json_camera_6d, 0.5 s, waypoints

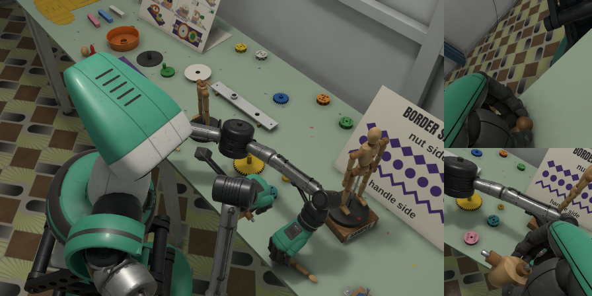R 39 125 1014, -25 54 80, 72 -45 52, 29, tips 15 24 124, 20 68 126, 4 68 125, -12 61 122, -28 63 109. L 164 289 1239, 1 68 74, 88 -36 32, 11, tips 15 -32 124, 21 -61 126, 4 -56 126, -13 -52 121, -28 -55 109. Base. Camera 1126, 0 -67 -74
{"right": {"position": [0.039, 0.125, 1.014], "rotation": [-0.643, -0.712, 0.282, 0.724, -0.447, 0.525], "gripper": 0.029, "thumb": [0.015, 0.024, 0.124], "index": [0.020, 0.068, 0.126], "middle": [0.004, 0.068, 0.125], "ring": [-0.012, 0.061, 0.122], "little": [-0.028, 0.063, 0.109]}, "left": {"position": [0.164, 0.289, 1.239], "rotation": [-0.478, -0.646, 0.595, 0.878, -0.356, 0.319], "gripper": 0.011, "thumb": [0.015, -0.032, 0.124], "index": [0.021, -0.061, 0.126], "middle": [0.004, -0.056, 0.126], "ring": [-0.013, -0.052, 0.121], "little": [-0.028, -0.055, 0.109]}, "base": [0.000, 0.000, 0.000]}

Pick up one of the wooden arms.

{"right": {"position": [0.039, 0.125, 1.014], "rotation": [-0.643, -0.712, 0.282, 0.724, -0.447, 0.525], "gripper": 0.014, "thumb": [0.018, 0.058, 0.112], "index": [0.020, 0.044, 0.117], "middle": [0.004, 0.056, 0.120], "ring": [-0.012, 0.058, 0.121], "little": [-0.028, 0.063, 0.109]}, "left": {"position": [0.164, 0.267, 1.216], "rotation": [-0.480, -0.644, 0.596, 0.877, -0.361, 0.317], "gripper": 0.000, "thumb": [0.016, -0.047, 0.120], "index": [0.020, -0.048, 0.122], "middle": [0.004, -0.051, 0.123], "ring": [-0.013, -0.051, 0.121], "little": [-0.028, -0.053, 0.109]}, "base": [0.000, 0.000, 0.000]}
